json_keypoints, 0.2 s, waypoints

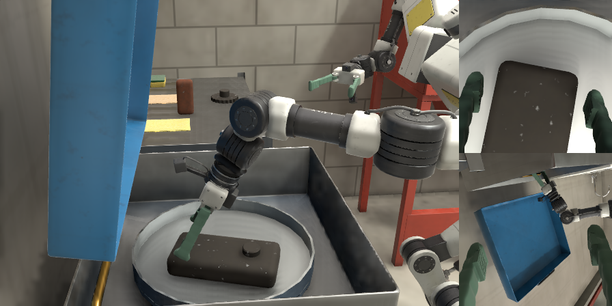R 431 -382 238, 66 75 -7, -75 66 2, 124. L 894 175 78, 43 -10 -90, -25 -97 -1, 124. Camera 875 1054 671, -7 -91 -41, -100 8 -1
{"right": {"points": [351.9, -471.7, 246.6, 484.9, -429.5, 236.4, 377.0, -334.2, 239.0]}, "left": {"points": [841.7, 187.0, 185.3, 875.7, 105.6, 76.7, 911.6, 245.0, 78.8]}}

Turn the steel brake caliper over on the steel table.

{"right": {"points": [351.8, -471.7, 246.7, 484.8, -429.5, 236.5, 376.9, -334.2, 239.1]}, "left": {"points": [821.8, 193.2, 206.0, 868.0, 111.7, 102.0, 898.7, 252.4, 105.1]}}
